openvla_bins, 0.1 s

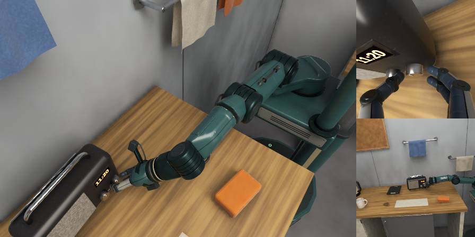R -158 172 699, -78 34 53, 44 -29 85, 35, tips 0 -25 122, 10 24 123, -10 24 123. Camera 714, -1 -61 -79

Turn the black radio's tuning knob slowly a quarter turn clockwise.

128 128 128 128 128 128 61 128 130 128 128 125 128 128 125 128
